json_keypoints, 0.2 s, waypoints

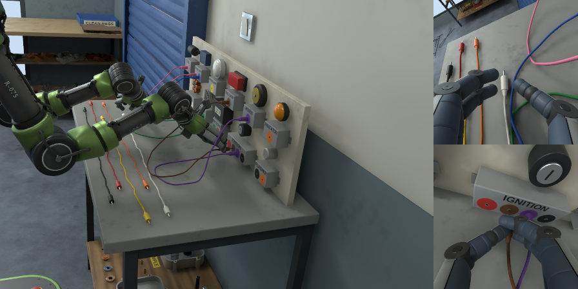R 715 -57 51, 79 -15 -60, 13 -91 39, 0, tips 0 -3 142, 12 0 144, -12 14 148. L 500 320 48, -5 82 -57, 89 -22 -40, 19, tips 0 19 145, 12 -17 146, -12 -18 146. Base. Camera 229 -1190 580, 35 85 -39, 93 -34 9
{"right": {"points": [621.0, -39.8, 122.6, 714.0, -48.3, 46.6, 716.6, -66.5, 54.5], "thumb": [0.0, -3.1, 141.9], "index": [11.5, 0.1, 143.9], "middle": [-11.5, 13.6, 148.2]}, "left": {"points": [506.5, 221.2, 116.3, 517.5, 315.3, 40.0, 482.6, 323.9, 55.7], "thumb": [0.0, 18.8, 145.2], "index": [11.5, -17.3, 146.2], "middle": [-11.5, -17.6, 146.2]}, "base": [0.0, 0.0, 0.000]}

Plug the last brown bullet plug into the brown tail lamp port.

{"right": {"points": [626.0, -39.2, 122.8, 718.9, -47.9, 46.7, 721.5, -66.1, 54.6], "thumb": [0.0, 6.9, 136.8], "index": [11.5, -6.0, 140.6], "middle": [-11.5, -4.9, 140.2]}, "left": {"points": [506.5, 221.1, 116.3, 517.5, 315.2, 40.1, 482.5, 323.8, 55.7], "thumb": [0.0, 18.5, 145.7], "index": [11.5, -17.4, 146.2], "middle": [-11.5, -17.4, 146.3]}}
